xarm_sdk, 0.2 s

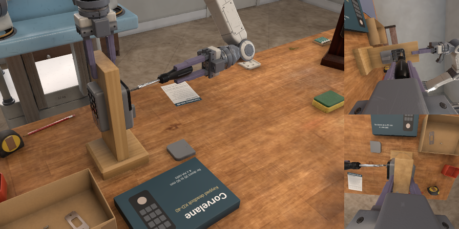R 711 8 285, 1 0 -100, 0 -100 0, 35. L 720 214 220, 9 -100 1, -6 1 100, 29. Camera 1365 -194 649, -69 41 -60, 52 86 -1
right.set_servo_cartesian([711.0, 8.2, 284.6, 180.0, -0.6, -0.1])
right.set_gripper_position(374)
left.set_servo_cartesian([720.1, 213.6, 219.6, 89.3, -3.5, 5.1])
left.set_gripper_position(305)

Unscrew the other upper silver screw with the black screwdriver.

right.set_servo_cartesian([708.1, 9.4, 277.5, 179.9, -0.1, 0.1])
right.set_gripper_position(267)
left.set_servo_cartesian([703.7, 208.8, 221.4, 89.0, 24.5, 9.6])
left.set_gripper_position(200)
